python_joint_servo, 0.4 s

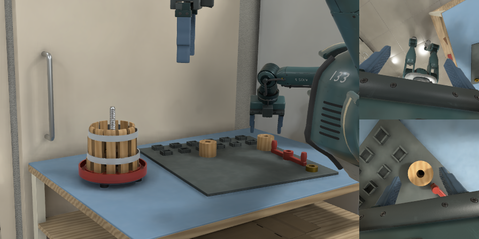R joints 102 118 -104 93 -117 79 70, 190 -730 80, -2 -38 -92, -100 2 1, 78. L joints 151 25 -119 87 -38 97 -129, 397 125 415, 0 0 -100, 0 -100 0, 110. Torso joints 398. Base. Camera 326 1071 508, 8 -97 -22, -100 -9 2
right.servo_j([1.776, 2.052, -1.817, 1.625, -2.039, 1.379, 1.220])
right.gripper.move(0.078)
left.servo_j([2.627, 0.441, -2.078, 1.516, -0.664, 1.699, -2.259])
left.gripper.move(0.110)
torso.move(0.398)
base.move(0.000, 0.000, 0.000)

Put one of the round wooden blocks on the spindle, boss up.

right.servo_j([1.761, 2.040, -1.912, 1.600, -2.042, 1.278, 1.257])
right.gripper.move(0.038)
